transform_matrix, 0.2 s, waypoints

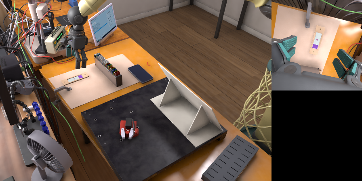R 761 -785 105, 21 -2 -98, -12 -99 0, 112. Base. Camera 1157 195 824, -46 -59 -67, -78 62 -1
matrix: 0.971 -0.118 0.209 0.761 -0.116 -0.993 -0.022 -0.785 0.210 -0.003 -0.978 0.105; gripper: 0.112
base: 0.000 0.000 0.000

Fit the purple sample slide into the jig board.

matrix: 0.979 -0.109 0.173 0.758 -0.107 -0.994 -0.023 -0.781 0.174 0.004 -0.985 0.152
